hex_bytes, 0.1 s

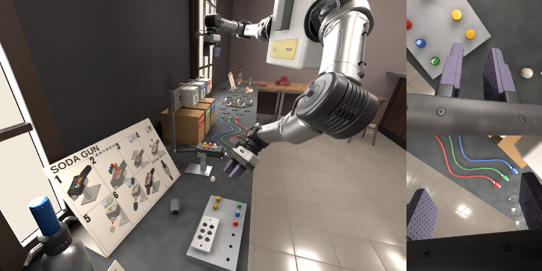R 49 39 1239, -4 100 -4, -57 1 82, 94. L 108 416 565, -60 74 -30, -46 0 89, 26. Base. Camera 549, 0 42 91, 100 -1 0

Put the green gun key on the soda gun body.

80080080080080080000078A73E89A8057F07FEB9E800800800
